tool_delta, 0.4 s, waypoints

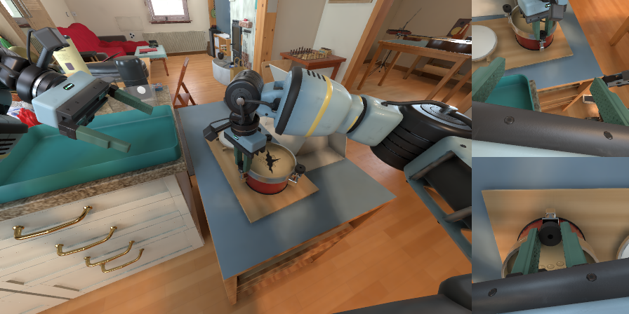R 20 335 321, 0 100 0, -61 0 79, 27. L -206 179 282, 83 56 5, 0 10 -100, 110. Base. Head -7 44. Camera 453, 0 69 72, 100 0 0

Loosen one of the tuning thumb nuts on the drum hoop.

R499500499500500393473 L500500500
